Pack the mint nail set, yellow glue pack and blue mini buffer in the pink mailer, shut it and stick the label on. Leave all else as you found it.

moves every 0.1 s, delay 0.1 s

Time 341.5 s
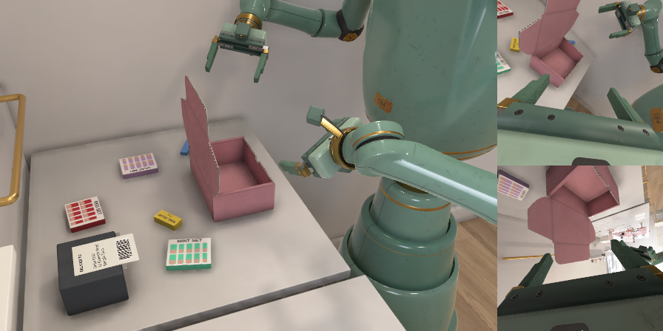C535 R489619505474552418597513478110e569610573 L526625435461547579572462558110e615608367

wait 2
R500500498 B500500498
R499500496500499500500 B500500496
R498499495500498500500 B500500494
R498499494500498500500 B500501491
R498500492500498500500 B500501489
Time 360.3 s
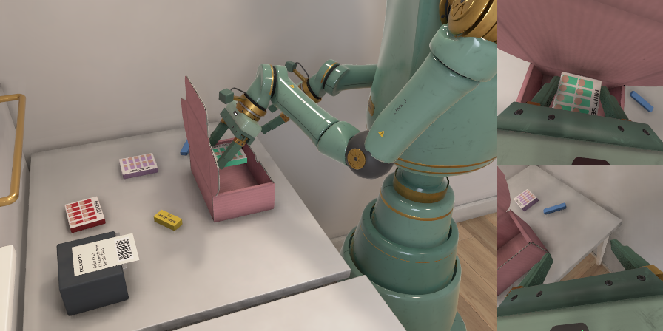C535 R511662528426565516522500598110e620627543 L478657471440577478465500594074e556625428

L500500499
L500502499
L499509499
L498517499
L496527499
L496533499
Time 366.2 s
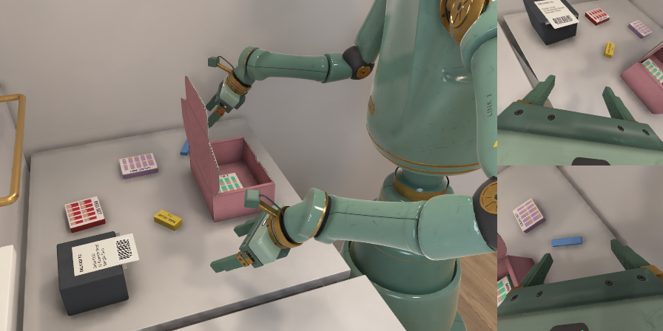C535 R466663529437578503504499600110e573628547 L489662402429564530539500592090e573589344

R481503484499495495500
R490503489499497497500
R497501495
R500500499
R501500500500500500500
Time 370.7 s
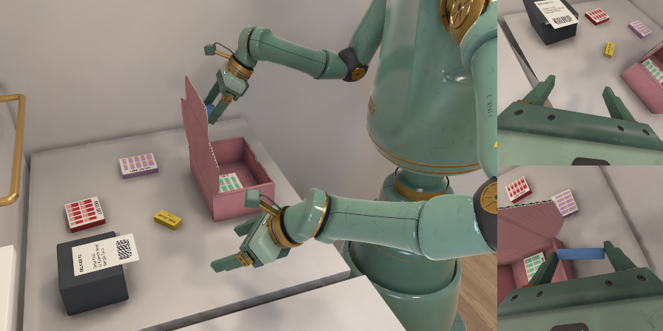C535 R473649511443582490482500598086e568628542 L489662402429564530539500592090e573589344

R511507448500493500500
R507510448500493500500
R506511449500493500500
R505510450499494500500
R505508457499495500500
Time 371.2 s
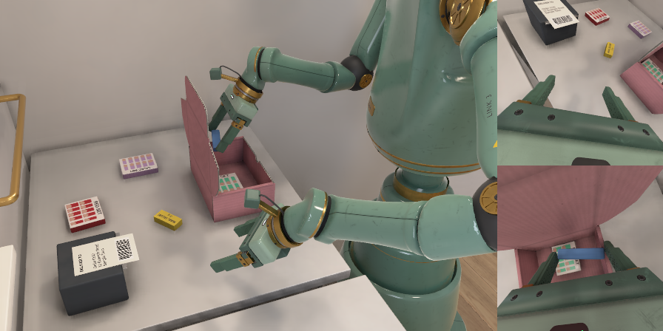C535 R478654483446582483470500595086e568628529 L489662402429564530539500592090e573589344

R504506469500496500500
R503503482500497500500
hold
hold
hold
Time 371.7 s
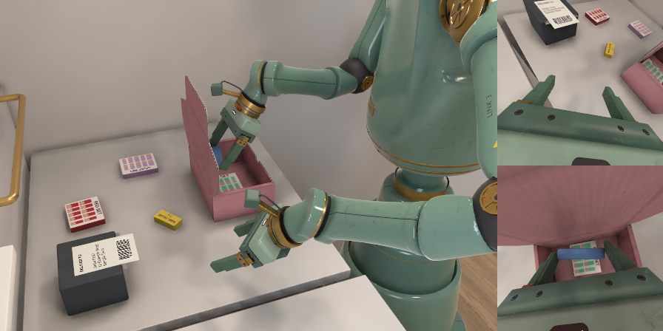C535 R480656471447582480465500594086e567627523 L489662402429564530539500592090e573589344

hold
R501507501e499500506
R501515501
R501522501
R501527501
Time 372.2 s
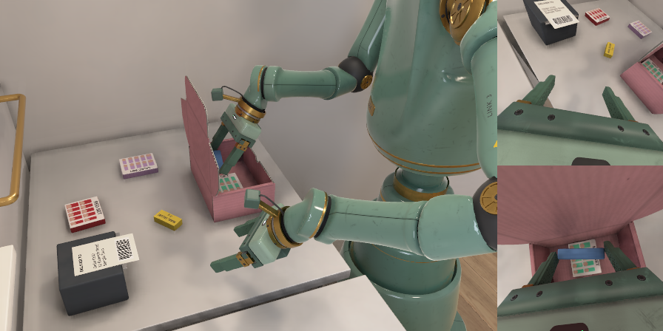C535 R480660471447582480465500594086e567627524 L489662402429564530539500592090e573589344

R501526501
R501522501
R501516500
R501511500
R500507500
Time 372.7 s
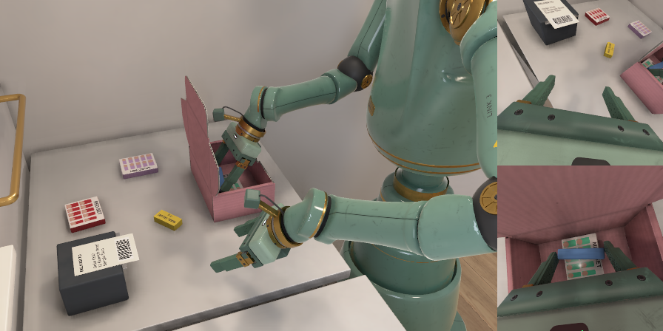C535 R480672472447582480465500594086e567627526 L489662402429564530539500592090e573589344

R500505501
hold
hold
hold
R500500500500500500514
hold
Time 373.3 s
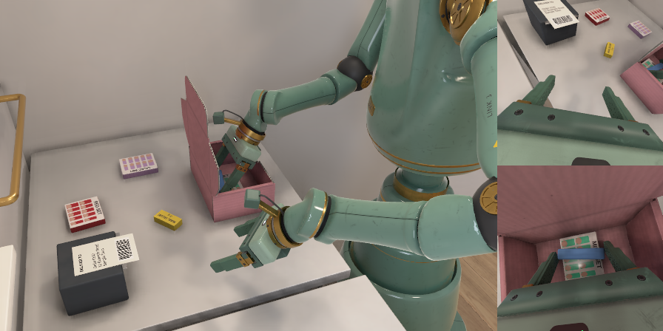C535 R480674472447582480465500594086e567627527 L489662402429564530539500592090e573589344

hold
R501499500
R502496500
R504491500
R507481501
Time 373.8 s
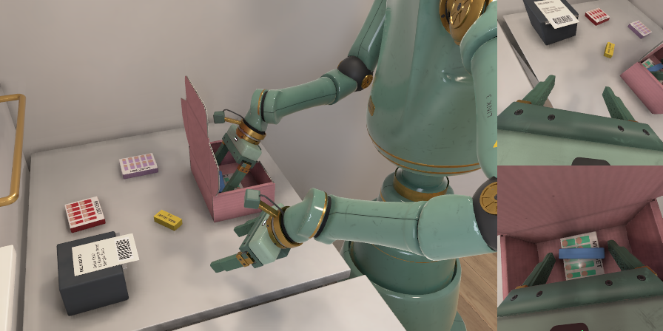C535 R481673472447582480465500594100e567627527 L489662402429564530539500592090e573589344

R512468502
R514459505500499500500
R512455511500496501500e507502505
R506456519500492501500e500501513
R500459527499488500500e492499520
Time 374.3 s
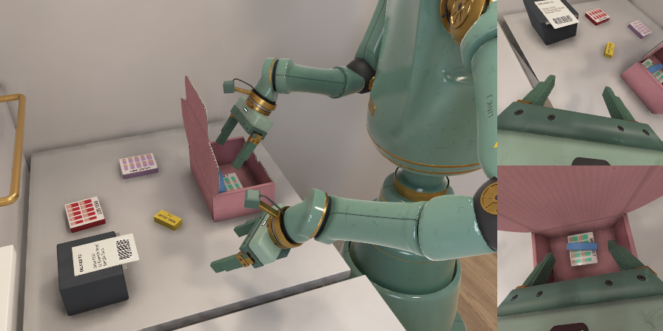C535 R486654475447581477461500592100e572629527 L489662402429564530539500592090e573589344

R492463532499485501500
R485466535499483501500
R479469534499482501500
R473470531498482501500
R468472528498483501500
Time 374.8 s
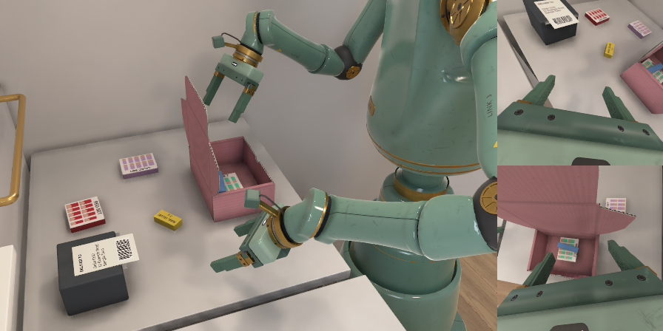C535 R479635492454580461436500577100e563626541 L489662402429564530539500592090e573589344

R464474525499483501500
R463478520499484501500
R465484515498484501500
R473493510499486502500
R485501504499490502500
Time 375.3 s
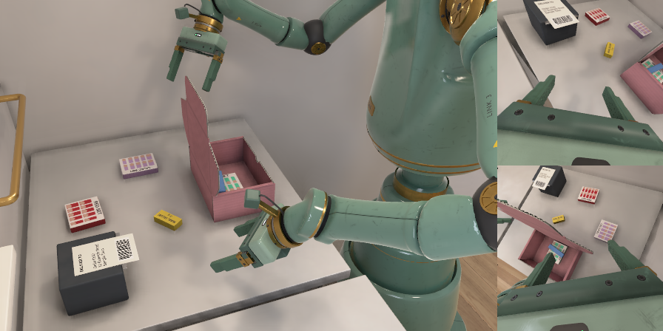C535 R460624503468578447415501553100e543612550 L489662402429564530539500592090e573589344

R495504500499495501500
R499503499500498500500
hold
hold
hold
L498496499500500500466
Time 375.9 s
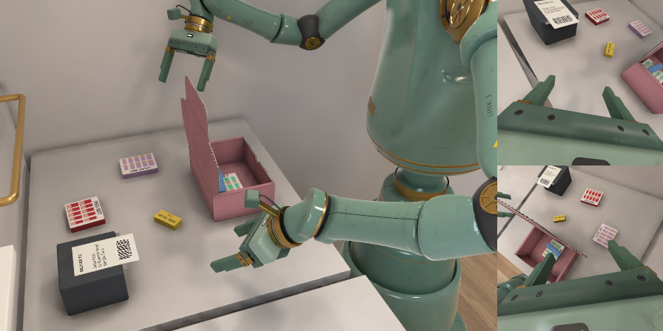C535 R458626504471578444411500546100e540608549 L489662402429564530539500592090e573589344

L494493499
L483491503499501499500
L472490508498501497500
L463490514497501494500
L460492519495502490500
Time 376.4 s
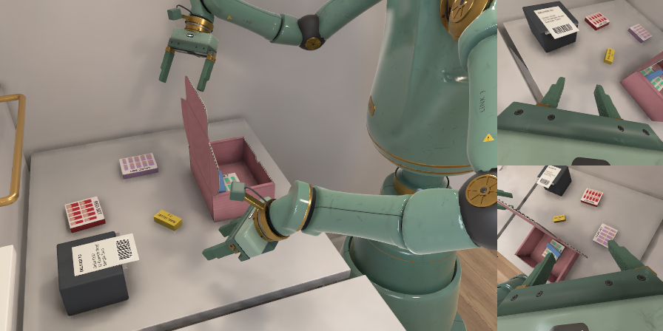C535 R458626504471578444411500546100e540608549 L482659403431566530540500592056e567587345

L460495524493503487500
L464499528492503485500
L470503533492503485500
L476507538492504485500e456507544
R501499500 L484512542492503485500e460508550
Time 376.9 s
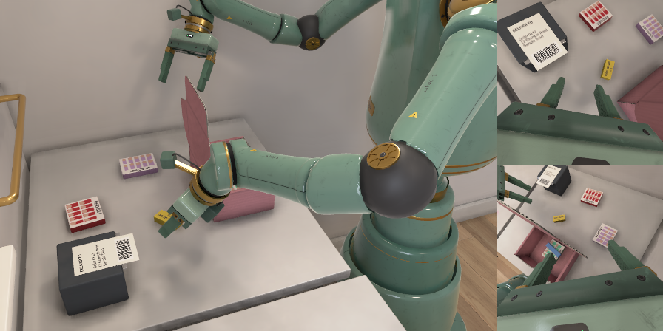C535 R458626504471578444411500546100e540608549 L461658417450583524545501589056e540587359

L491516543492503485500
L495516541492503486500
L497514536493503487500
L498509525495502490500
L499503513496501493500
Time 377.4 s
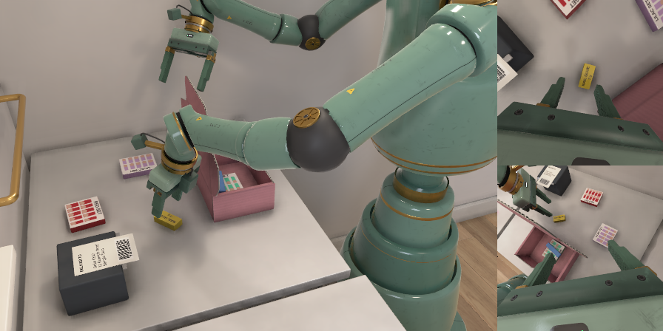C535 R458626504471578444411500546100e540608549 L456666438476596514551500586056e522590388

L500500504
hold
L501500500500500500500
hold
hold
hold
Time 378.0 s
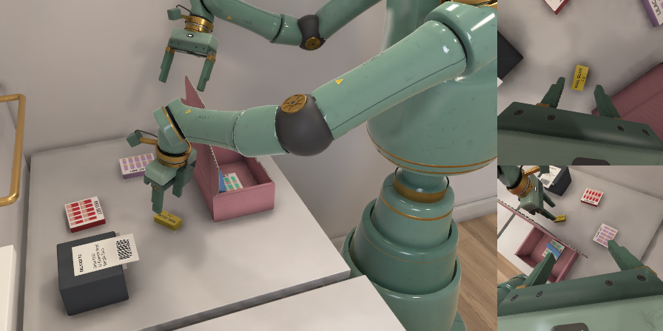C535 R458626504471578444411500546100e540608549 L455667442482598511552500585056e520590395

L499508501
L498518502
L497527503
L496529503
L497522502
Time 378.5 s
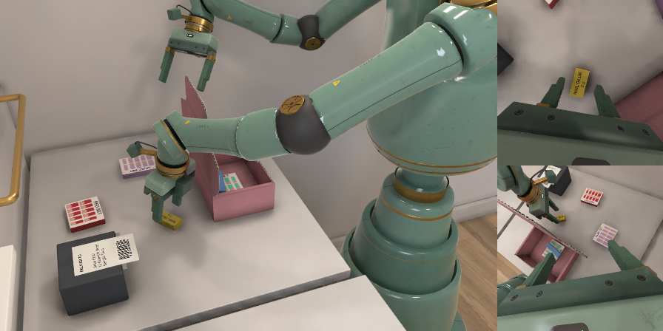C535 R458626504471578444411500546100e540608549 L454676443483598511552500585056e520593400

L499512501
L500505500
hold
hold
hold
L500499500500500500494
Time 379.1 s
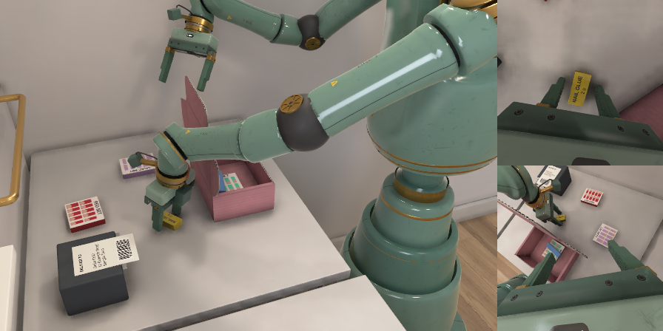C535 R458626504471578444411500546100e540608549 L454681443482598511552500585056e521596407

hold
L500499500500500500494
hold
L501499500500500500494
hold
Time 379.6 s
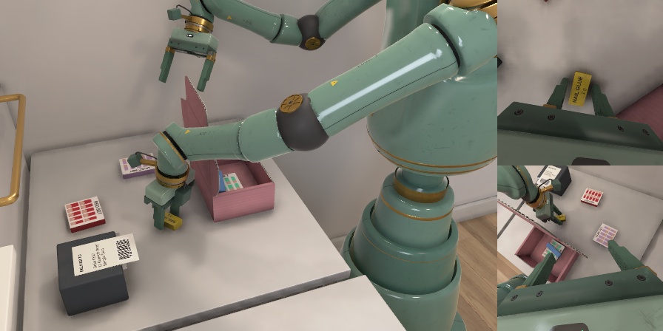C535 R458626504471578444411500546100e540608549 L453681443482598511552500585044e521596407

L500500500500500500494
L500500500
L501499500500500500494
hold
L500500500500500500494
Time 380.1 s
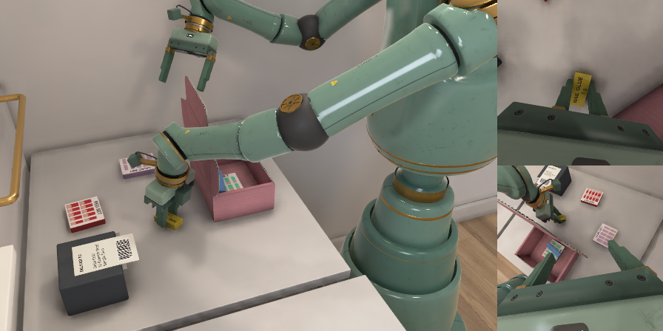C535 R458626504471578444411500546100e540608549 L453681443482598511552500585028e521596407

hold
hold
hold
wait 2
L501496498
L502491496
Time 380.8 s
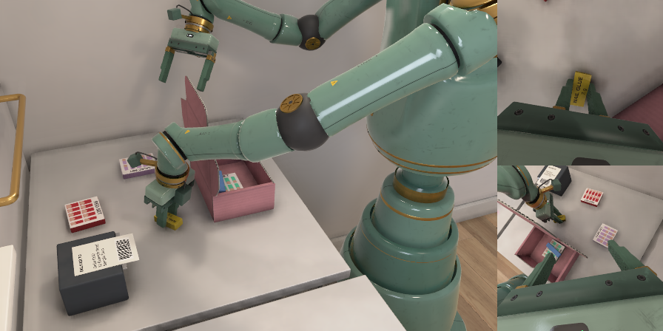C535 R458626504471578444411500546100e540608549 L453681443482598511552500585027e521596407

L504484489
L506478477500498500500
L508476465500496500500
L510478456500494500500
L511481451501492499500e512486453
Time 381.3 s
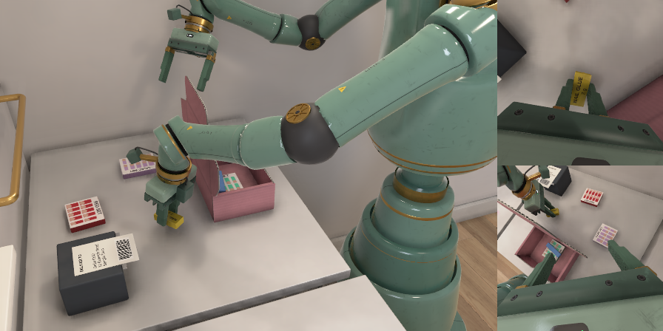C535 R458626504471578444411500546100e540608549 L456672434481598510549501587027e522592391

L511482450501492499500
L513481451500492499500
L518480454500491499500
L524476463500491500500
L531472475500491500500
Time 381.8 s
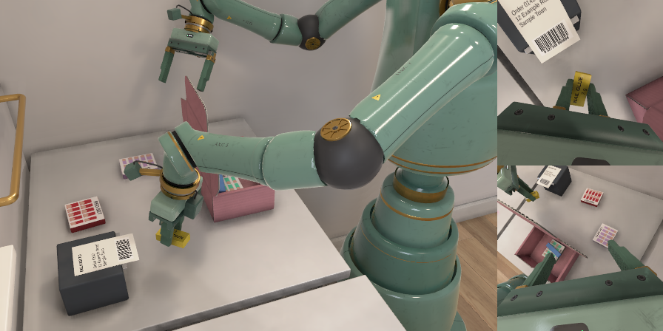C535 R458626504471578444411500546100e540608549 L463662409480598508536500593027e531585367

L536470489500491499500
L538470504500492499500
L539472516500492499500
L538474524500491499500
L537476530500491499500
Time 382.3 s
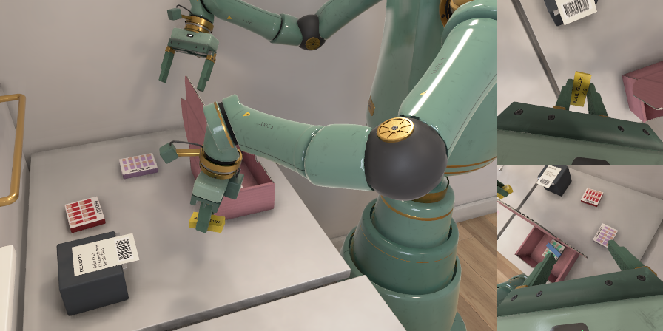C535 R458626504471578444411500546100e540608549 L482646405479598504520500598027e542576352

L535477533500491499500
L534479536500492499500
L533480538500492499500
L531483541500491499500
L529486543500491499500e468496531
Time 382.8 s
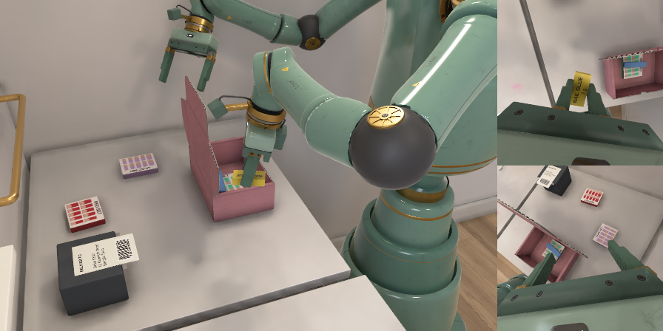C535 R458626503471578444411500546100e540608549 L500634423479598501504500600027e538574355

L526491545500492499500
L521496547500492500500
L514503549501491500500
L506511548501491500500
L497520545500492500500
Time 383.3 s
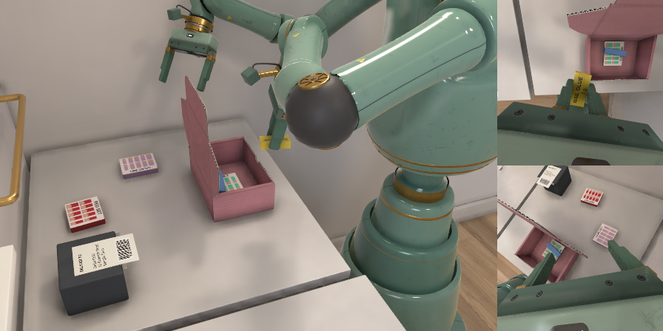C535 R458626504471578444411500546100e540608549 L512631448479598497488500599027e520574377

L489526542501492500500
L483530539501491500500
L479532535501491500500
L476533529501493501500
L472532522501494501500
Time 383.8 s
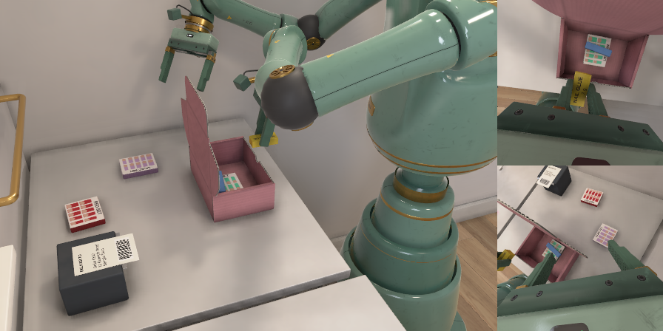C535 R458626504471578444411500546100e540608549 L505645470481598493472501596027e515583402

L472527513501495501500
L477518505
L485510500
L493504498
hold
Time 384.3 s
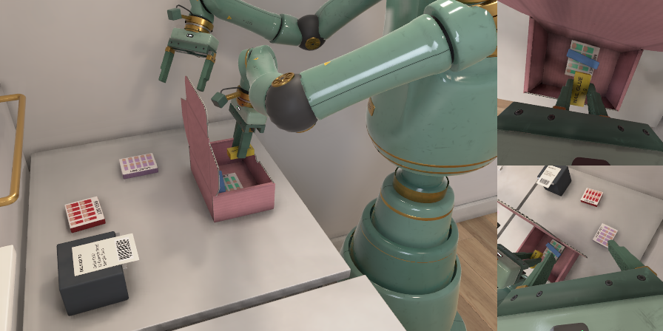C535 R458626504471578444411500546100e540608549 L493658476481598492465501594027e517589411

L500500499
hold
hold
hold
L499507499
L497515498
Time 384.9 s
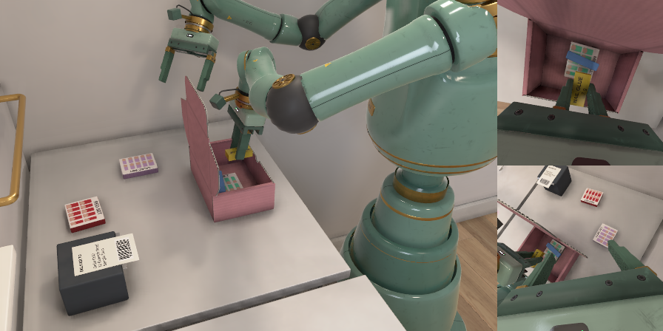C535 R458626504471578444411500546100e540608549 L492658476480598493465500594027e517590411

L496522498
L497526498
L499526498
L500523499
L500517500
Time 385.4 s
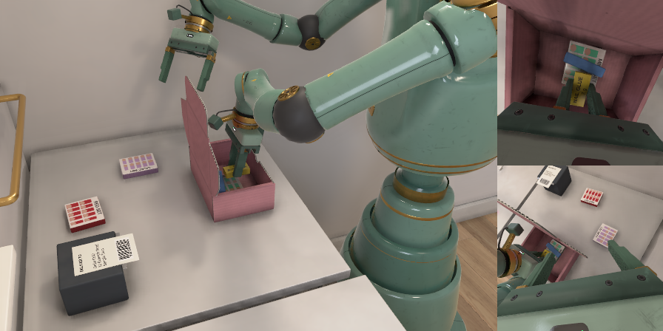C535 R458626504471578444411500546100e540608549 L491671475481598492465501594027e520595412

L500511500
L500507500
L501504500
L501502500
hold
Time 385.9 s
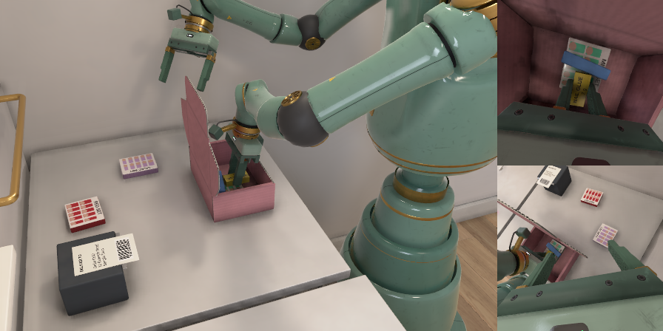C535 R458626504471578444411500546100e540608549 L491676475480598492465500594027e522598414

hold
L500500500500500500516
hold
hold
hold
L501496500
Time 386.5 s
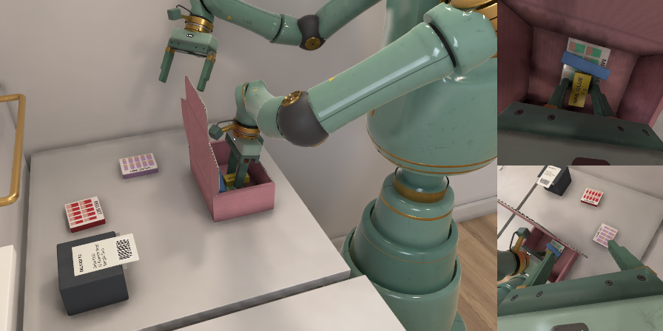C535 R458626504471578444411500546100e540608549 L491676475480598492465500594043e522598414

L502491501
L503480500
L504468498500501501500
L504462494501504503500
L504464488501507505500
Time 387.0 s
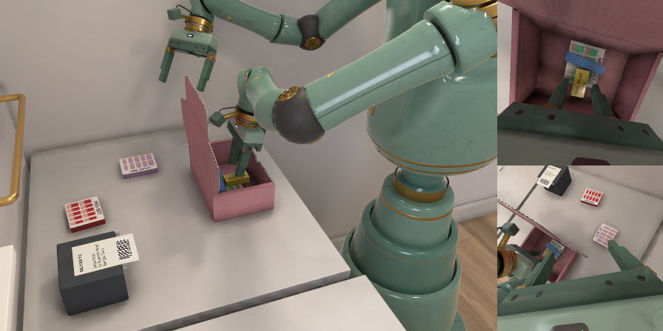C535 R458626504471578444411500546100e540608549 L492666475479597493467499594043e520595411

L502469481500509508500
L501475475500511511500
L500479472501513512500
L499482471501514512500
L499485469500514512500
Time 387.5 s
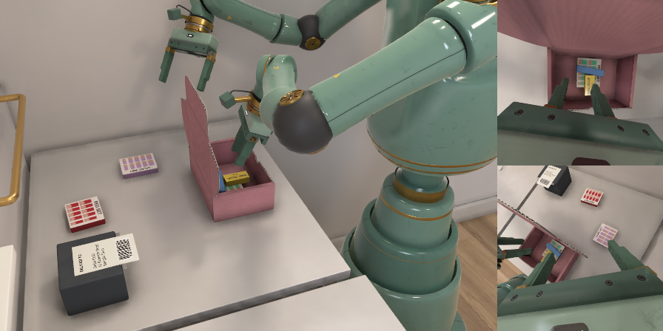C535 R458626504471578444411500546100e540608549 L493651463461592501487493599043e519588394

L499487469500514512500
L500487469501513512500
L500488469501513513500
L499488469501513513500
L500489469501514512500
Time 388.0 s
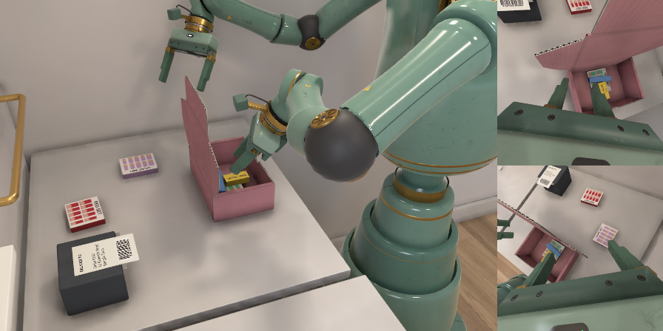C535 R458626504471578444411500546100e540608549 L492644446443581515514492599043e528583370

L500488469501514512500
L500488469501513512500
L498490471501513512500
L497493475501513512500
L496496483501511510500
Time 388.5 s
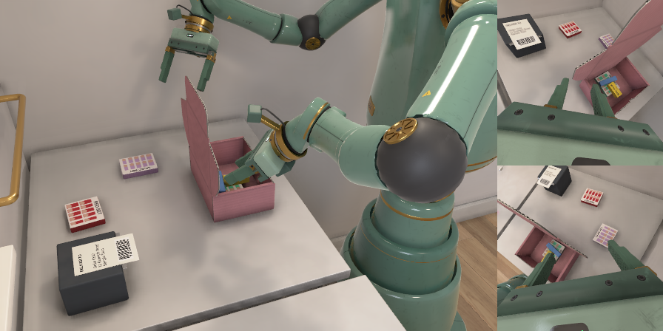C535 R458626504471578444411500546100e540608549 L492639430432566532540497592043e546575350

L496500493501508508500
L496501499501505505500
L498501500
hold
hold
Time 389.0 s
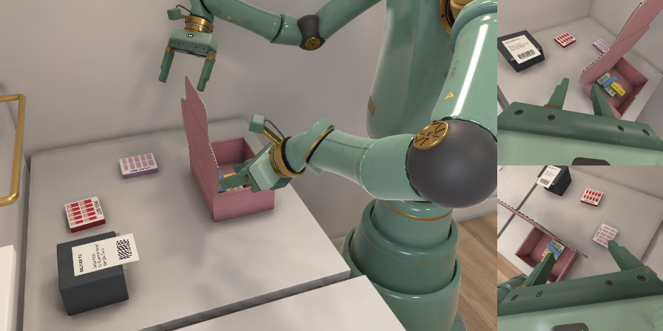C535 R458626504471578444411500546100e540608549 L490639427430559540549500587043e552573345

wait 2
R500500502 L499499502 B500500501
R499500506500501500500 L497499505500501500500 B498501504
R498499511500502500500e501501501 L494500508500502500500 B496502508
R498499515500503500500 L492500512500503500500 B494502512
R497499518500503500500 L489499515500503500500 B492503515
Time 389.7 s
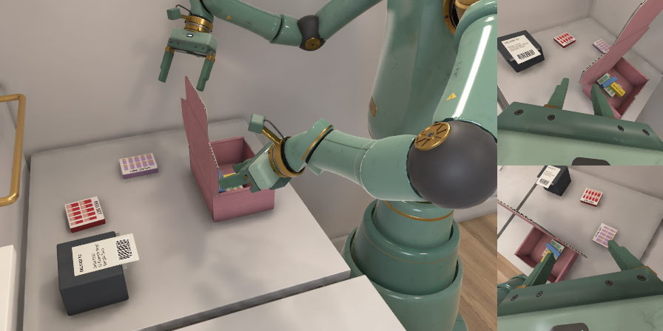C535 R457625504471578444412501547100e540608549 L490639427430559540550500587043e553573345

R496500523500503500500 L486499519500503500500 B491503518
R495499525500504501500 L485499520500504500500 B490503520
R495499525500504501500 L485499521500504500500 B489504521
R496500525500504500500 L485499521500504500500 B489504520
R496500524500504500500 L486499520500504500500 B490504519
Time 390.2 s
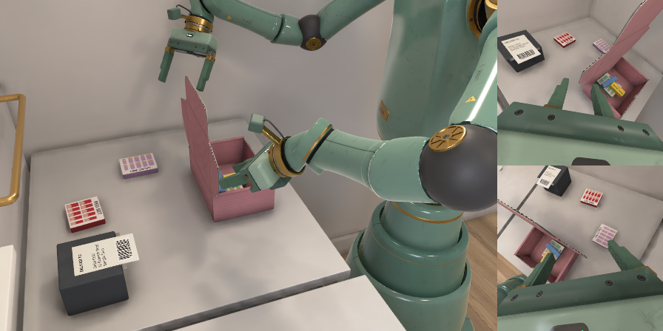C535 R457626504471577444411500546100e540608548 L490639427430559540549500587043e557575346

R496500522500504500500 L486499518499503500500 B491504518
R496500518501503500500 L488500515500503500500 B492503516
R497499514501502500500 L492499511 B494502512
R499499509500501500500 L496499507500501501500 B496501508
R499500505 L497500504
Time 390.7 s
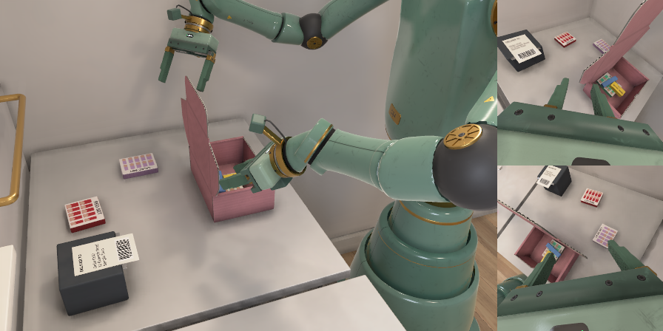C535 R458625503471578444411500546100e541607546 L490639427430559540549500587043e560575347

L499500501500501500500
hold
hold
hold
hold
hold
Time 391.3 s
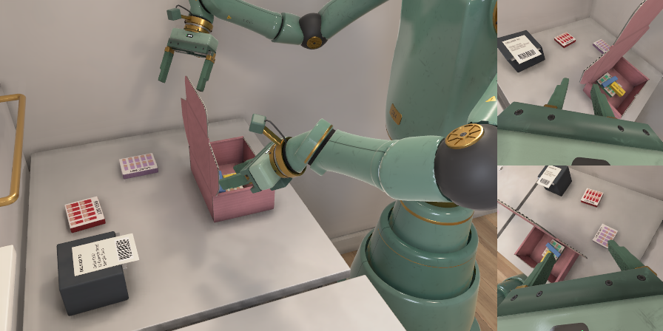C535 R457626503471578444411500546100e541606546 L490639427430559540550500587043e561575348

R501504500500497500460 L498503503500504500503
R501510500500494500460 L495506507500508500500
R501518501500490500460 L491509511500513500500
R502524502500487500486 L489511515499517500500
R503526501500485500500 L490512516499519500500
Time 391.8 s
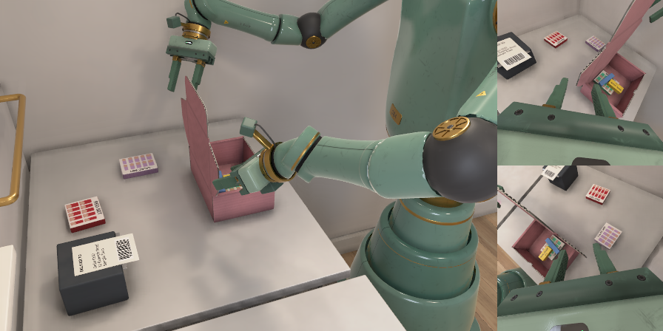C535 R458632504478578441406500535046e540606546 L487642430436559550562500579046e558575350

R504526501500485500500 L493512517500519500500
R507524500500487500500 L496510514500515500500
R510520500500488501500 L498507510500510500500
R510515500500491501500 L500503506500505500500
R507510500500494500500
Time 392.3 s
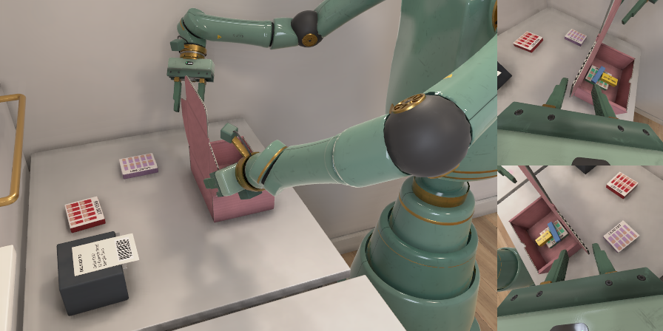C535 R461644504493578437401500511046e537604543 L484648438452559565581500559046e549572358

R504505500
hold
hold
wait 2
R501500500500500500494 L501500500500500500494
R502501499 L501500501
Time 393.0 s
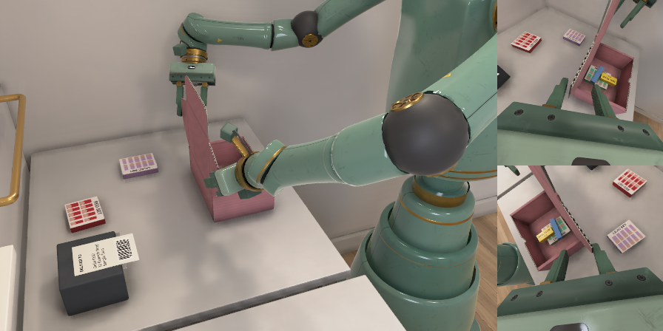C535 R462647504495578437400500507046e537604543 L484647438452559565581500559046e548572358

R502501499500500500494 L501499501500501500494
R502500500 L501499501
R502499500500501500494 L501500501500499500494
R502499500500503500500 L501500501500497500500
R503500499500507500494 L502499502500493500494
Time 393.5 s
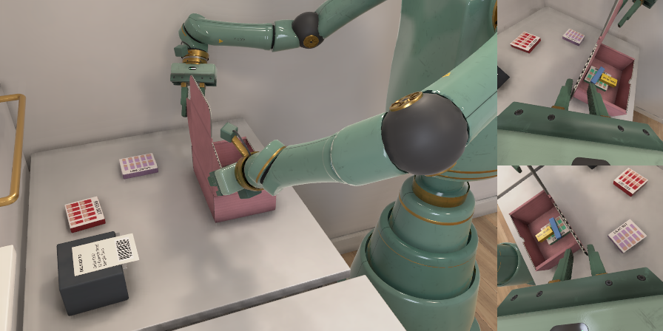C535 R463647504495578437400500508028e538605543 L484648438452559565581500559029e548572358

R505500499500511500500 L503499503500488500500
R506499499500514500494 L505500504500484500494
R507499499500516500500 L505500504500482500500
R507500498500516500494 L504499504500481500494
R507500496500516500500 L503499505500481500500
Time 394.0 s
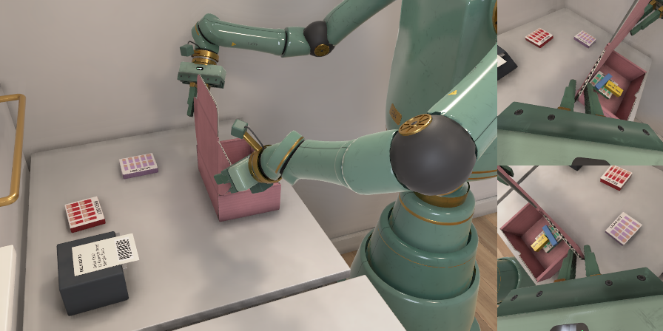C535 R465647504482578440404500529016e547612546 L486648440439559553565500576018e552579357

R507500496499516500497e520515497 L502499506501481501497
R507500495499516500500 L502499507501482501500
R506500496500517500497 L502499505500481501497
R506500496500517500500 L502499506500481500500
R504501499500517500500 L502500503500481500497
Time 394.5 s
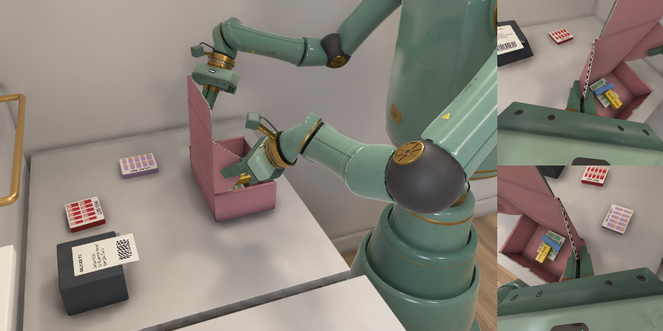C535 R469647501465578448417500556003e557620545 L487647443425559529536500593003e554591363

R504501498500517500500 L501500503500481501500
R504501497501517500497 L501501503501481501500
R504501497501517500500 L500500504501481500504
R503501497500517499500 L500499504500481500500
R503501497500517499504 L500500505500481500500
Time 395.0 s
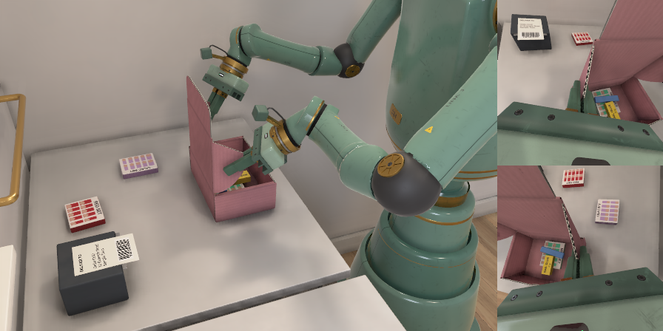C535 R472647498450577461438500578002e565625541 L487647445419559502502500600003e554603377

R503501496501517500500 L500500505500481500500
R503501496501517500500 L500500505500482500500
R503502496500516501500 L500500505500484501500
R503503497499514502500 L501501504500486503500
R504505500498509506500 L503502504498490507500
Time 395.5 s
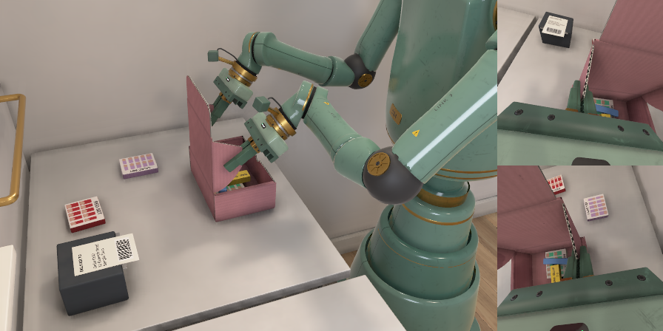C535 R474647496440577477465500594003e571628531 L487647448423558474468500595003e556612395

R506507502497505510500 L506504503497495511500
R507509504496502513500 L508505503495499514500
R507510504496501514500 L509506503495500515500
R507511504496501514500 L508507502495499515500
R506511504496500514500 L508508502495499515500
